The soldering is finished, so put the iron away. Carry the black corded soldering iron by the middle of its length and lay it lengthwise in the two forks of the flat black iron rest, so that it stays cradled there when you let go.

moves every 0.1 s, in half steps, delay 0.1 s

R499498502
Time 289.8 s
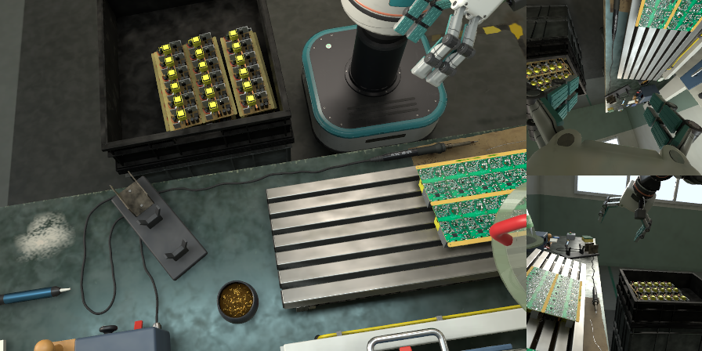C567 R547654364445577466503461408120e574527466

R500500500496508495500
R503502499488522489500
R505504496480536483500
R507508495474546477500
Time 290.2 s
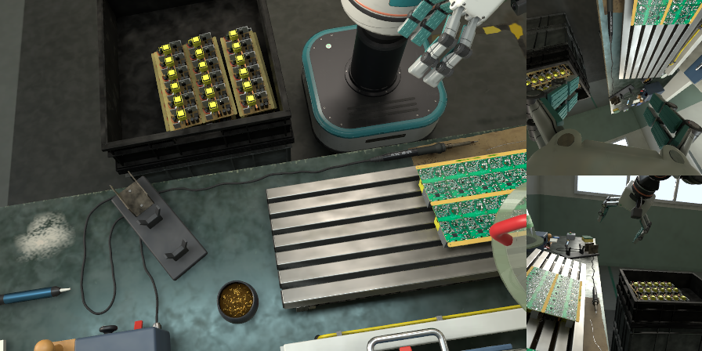C567 R547654363446578468490456411120e574527465

R508510493471552474500
R508510493471554474495
R508512493473554475500
R509514491472554476488
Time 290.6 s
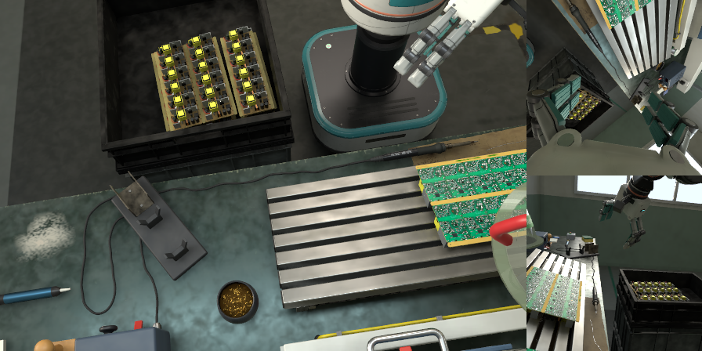C567 R550658361449582472443444440115e574528461

R509514491472554476500
R511514492474554477482
R510516494475556478500
R508518493475556478479
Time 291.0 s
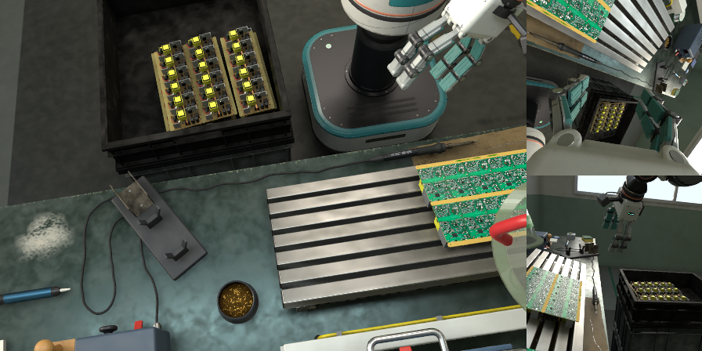C567 R552661359452584475418447477090e574529457

R508520493475558478500
R508520493475558478479
R509522491477558479500
R508524493476558481481
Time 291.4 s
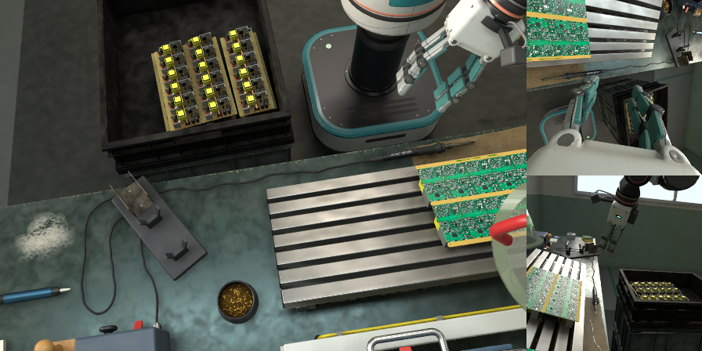C567 R554666357456587479411462526059e575531451

R508526493478558482500
R509526496478560482486
R507528495478560482500
R507530495480560483495
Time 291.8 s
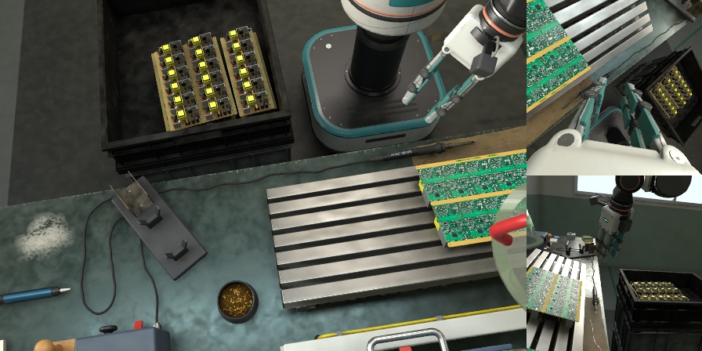C567 R556674355460590484434484574034e575535442

R506530497481560484500
R506532497481562485500
R505532496482556486500
R504530497488544489500
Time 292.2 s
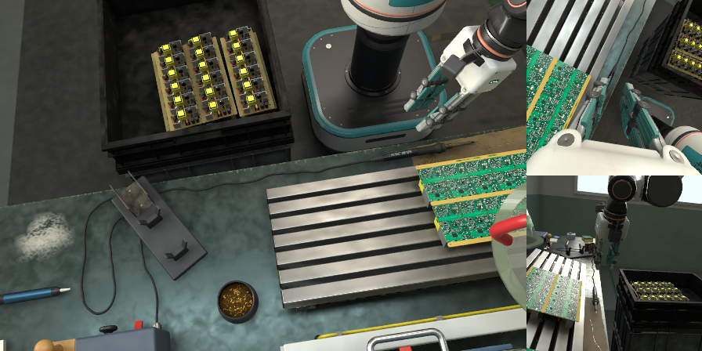C567 R558681354463592487469501595031e575538436

R503528499492528494500
R500526500496512498500
R500518500
R500510500
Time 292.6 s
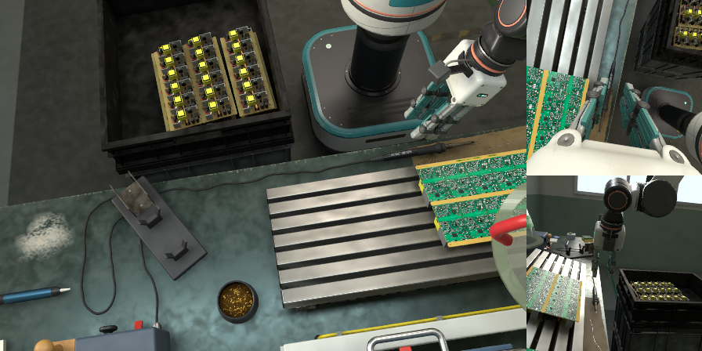C567 R558687353465593489487506599031e575542430

hold
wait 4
R499496502
hold
hold
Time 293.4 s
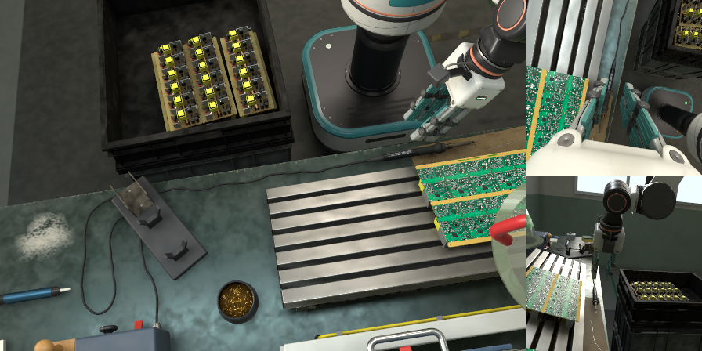C567 R558688353465593489486506599031e576543428

hold
R503508495
R507522486
R507536486498500499500
R505542491
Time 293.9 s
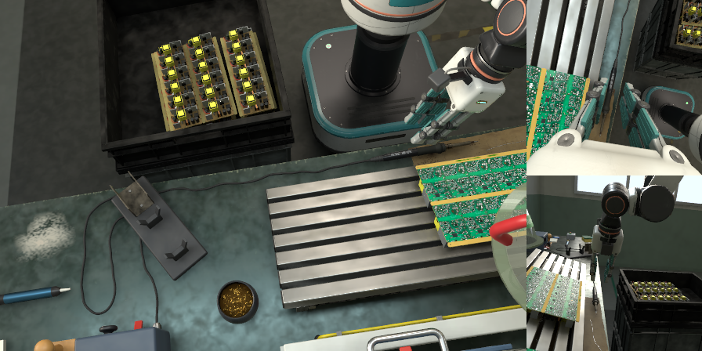C567 R559691352465593489486506599031e576545425

R502546496
R501544498
R500534500
R499522502
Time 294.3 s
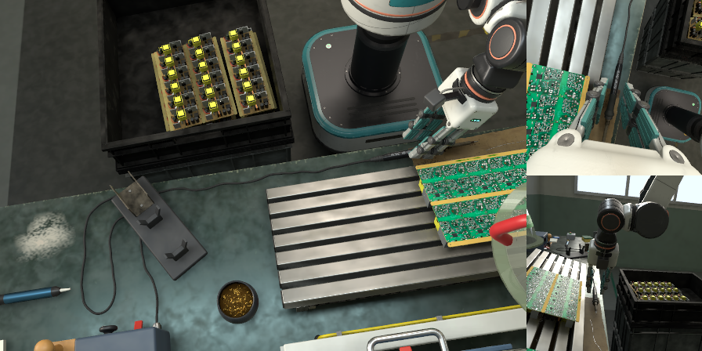C567 R560701350465593488486507599031e577552417

R499512502
R499506502
hold
hold
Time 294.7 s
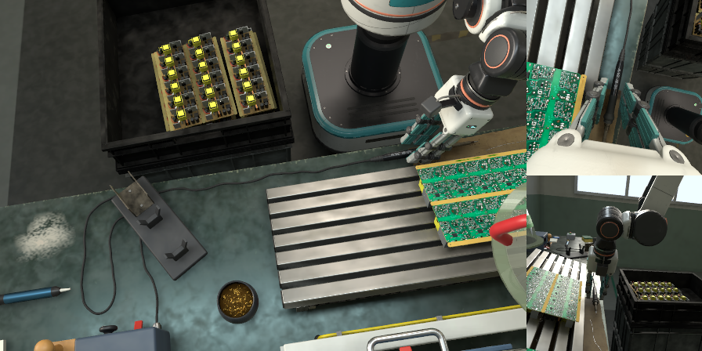C567 R560706350465593488486507599031e577555414

R499496502500500500469
hold
hold
hold
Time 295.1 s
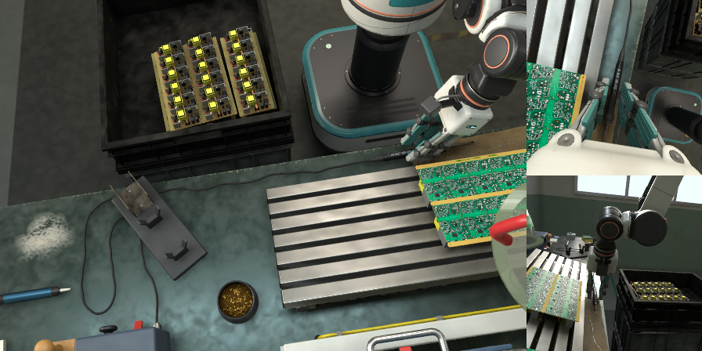C567 R560705350465593489486507599017e577555414

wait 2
R499496502
R499484502
R496466503
R487446502
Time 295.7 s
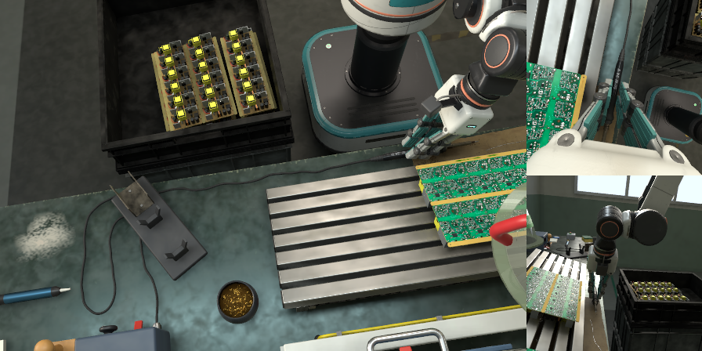C567 R560704350465593489486507599015e577554415

R477432501
R468430501
R466440500
R478466500
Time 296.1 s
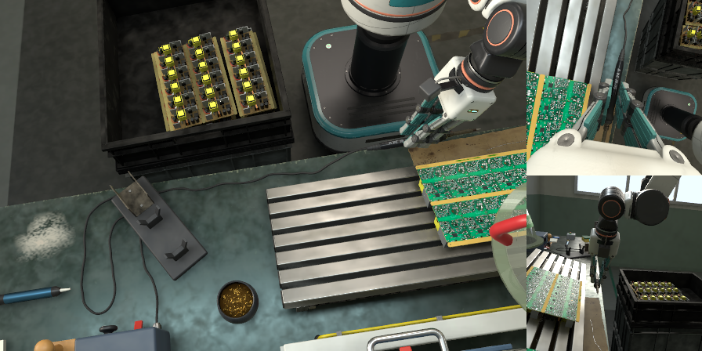C567 R554689350466593489486507599015e573544427

hold
R499498502
hold
hold
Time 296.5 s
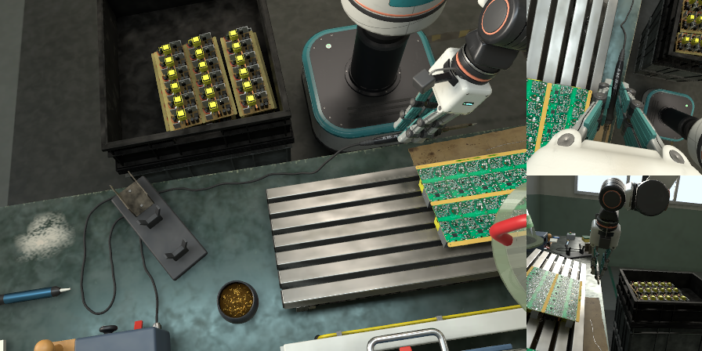C567 R552687350465593489486507599015e573543428

hold
R486482497498490499500
R469466491496478498500
R442456486493462496500
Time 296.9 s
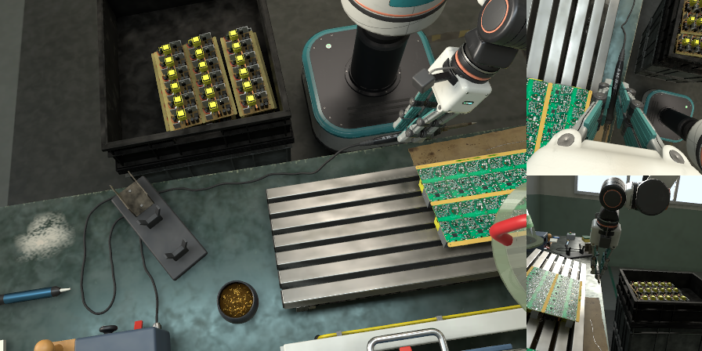C567 R551685349466593487483507598015e572542430

R417452477487448495500
R403456474488444494500
R400464471491444495500
R400472466499444502500
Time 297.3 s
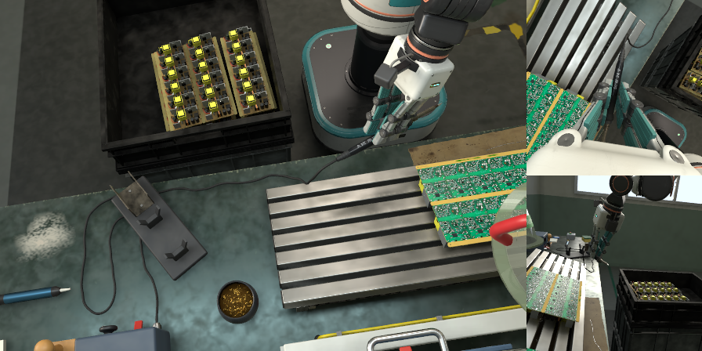C567 R535676345478593471450515585015e563537440

R399478465507446508500
R400482463510448514500
R400484463512446520500
R400488463510446523500
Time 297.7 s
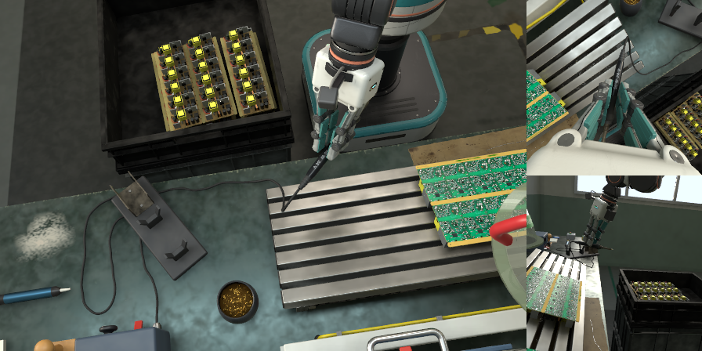C567 R512671336488594467419509558015e552539439

R400492463509446525500
R400496463507446526500
R400500463505446525500
R399502465502446522500
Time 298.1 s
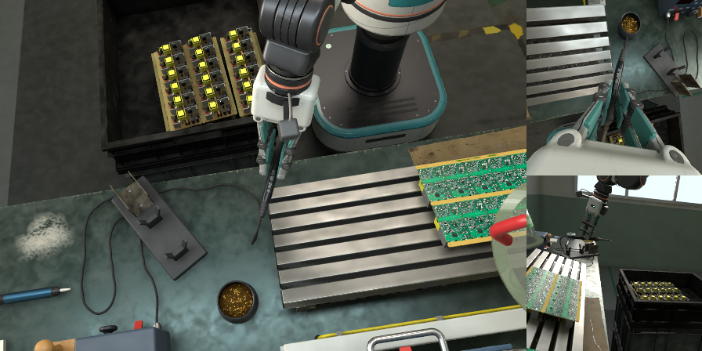C567 R489670328485594469402490519015e543545432

R400506466501446516500
R402510467500448504500
R403514465501450494500
R405518466503450486500
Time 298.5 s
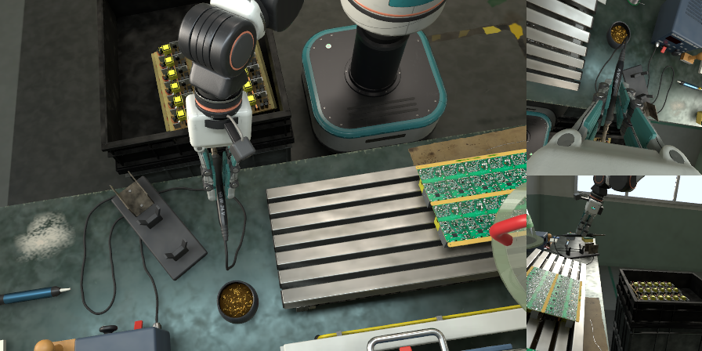C567 R464673319492593465406482473015e526560424

R411522467507452483500
R424524472506456488500
R441526478505462491500
R462522487503476495500
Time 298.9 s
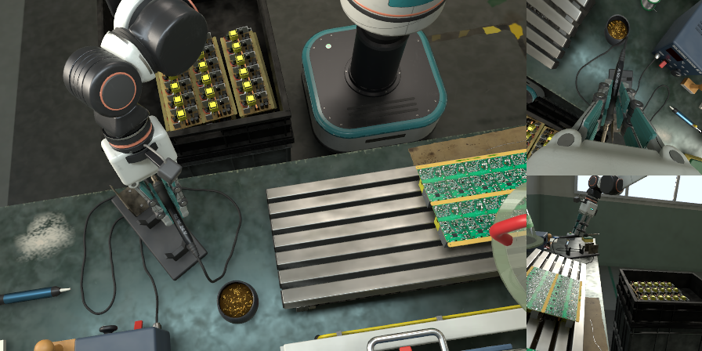C567 R446678312513595470418493443015e512579417

R477516492501492498500
R488508498
R496502500
R499500502
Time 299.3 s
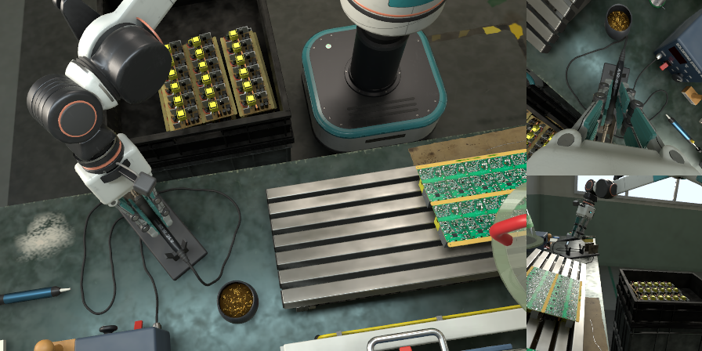C567 R439683309519595474424497435015e506594414

hold
hold
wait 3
R504494502
hold
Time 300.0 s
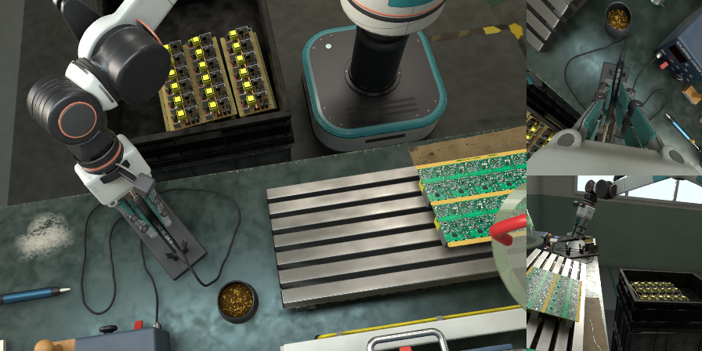C567 R439683309519595474424497435015e506594414

R504494502
hold
hold
R500512500501496498500
R499530497501494498500
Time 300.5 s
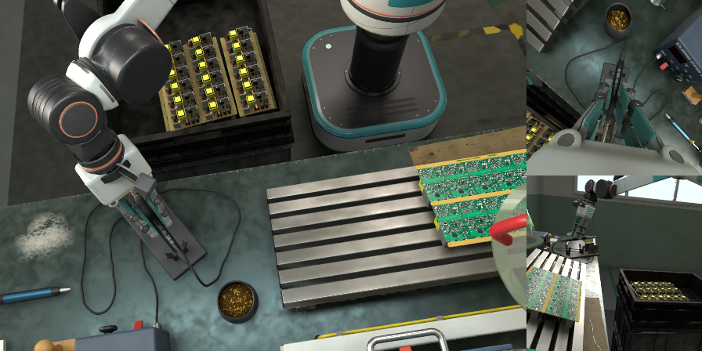C567 R440683309519595474424497435015e506594414

R498540499
R501540503
R503532504
R504522502
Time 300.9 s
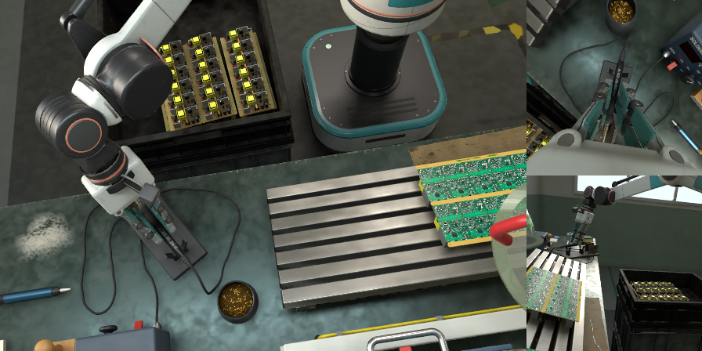C567 R439693309520595474426498433015e505602412

R502512501
R501504503
hold
hold
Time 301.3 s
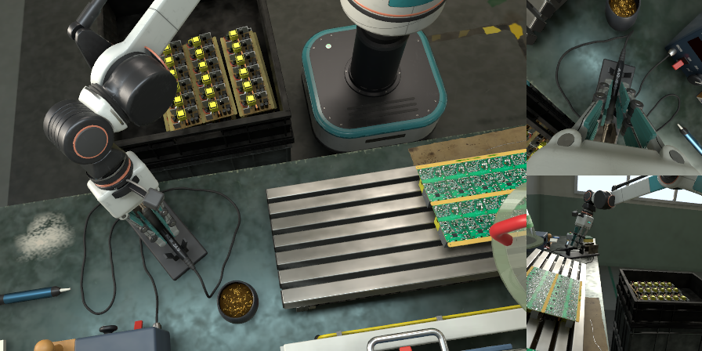C567 R439695309520595474426498433015e504603412

hold
R502500501500500500525
hold
hold
hold
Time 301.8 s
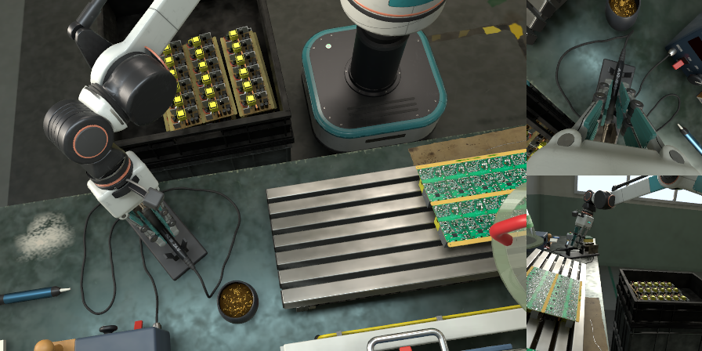C567 R439695309520595474426498433018e504604412

R501496503
hold
R500486504
R499470506
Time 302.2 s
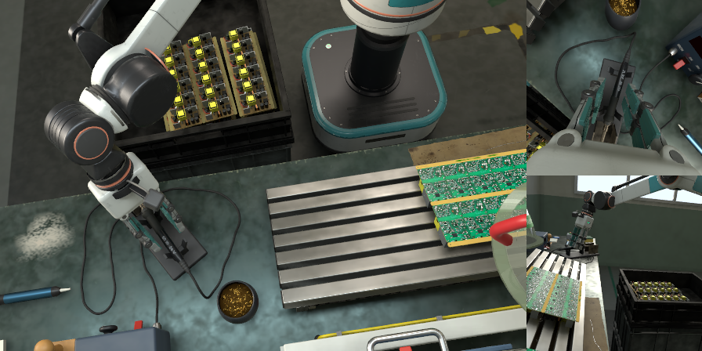C567 R439696309520595474426498433040e504604412

R500446513499500502510
R501424521
R504410527500500500530
R509406534
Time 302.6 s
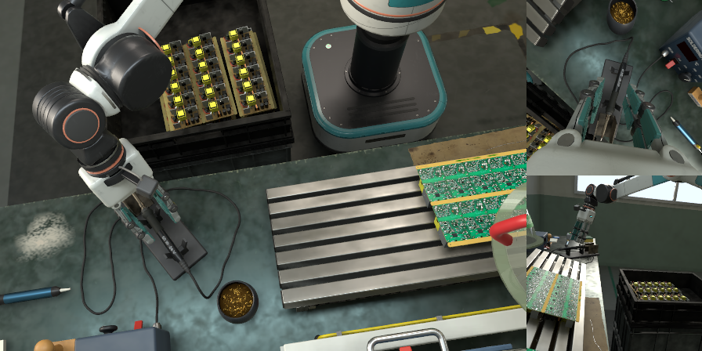C567 R439685311519595474426497433049e506595414

R511416535
R510434532
R509458523
R505482512
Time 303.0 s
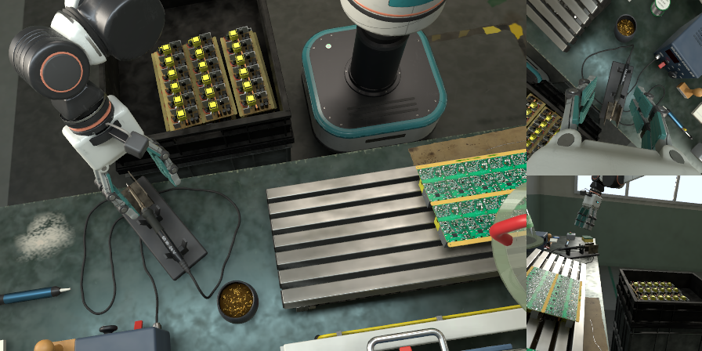C567 R441668318520595474426497433070e509579420

hold
hold
hold
hold
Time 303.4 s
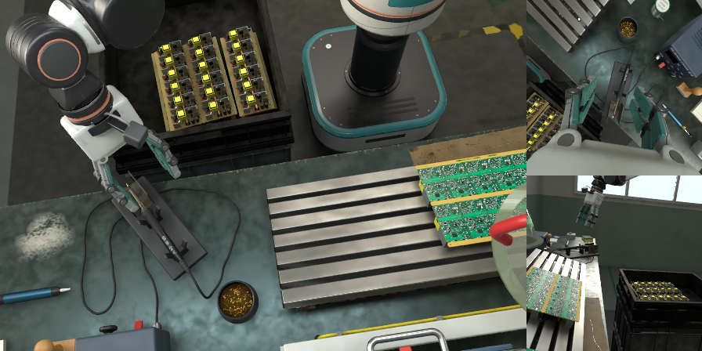C567 R441666319520595474426497433070e510577421

hold
hold
hold
hold
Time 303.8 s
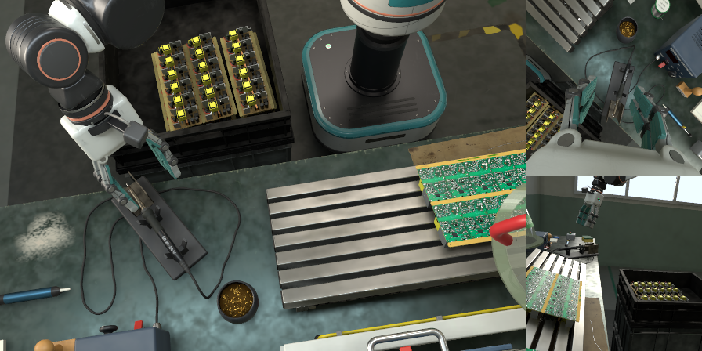C567 R441666319520595474426497433070e510577421

hold
hold
hold
hold
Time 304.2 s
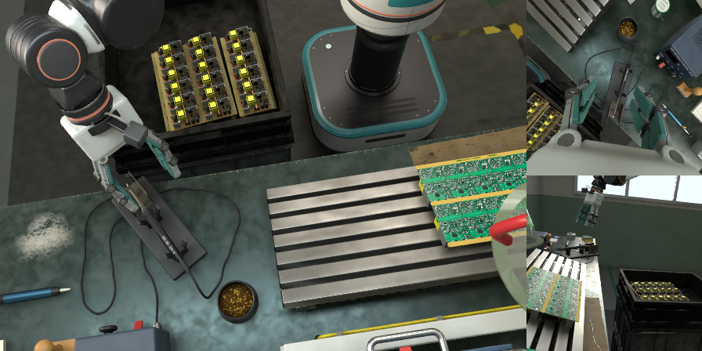C567 R441666319520595474426497433070e510577421

done
